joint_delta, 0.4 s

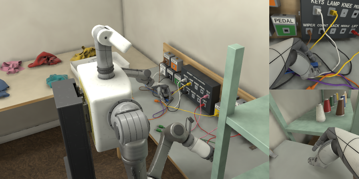R joints 0 5 -43 120 -50 -94 121, 502 -141 923, 68 18 -71, 26 -97 0, 12, tips 15 31 134, 17 71 135, 7 47 80, -11 43 71. L joints 3 65 -19 86 105 -31 2, 558 510 816, 11 -63 -77, -98 -17 0, 13, tips 15 -30 134, 16 -71 135, 7 -47 80, -10 -44 71. Torso joints 789. Base. Camera -159 -1010 1916, 26 81 -52, 94 -33 -4

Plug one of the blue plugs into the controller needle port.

R501499500499500500500501t500500499i500500501m500500500r500500499 L519545399553334594697502t499502500i500500500m500500500r499501501 B500500500
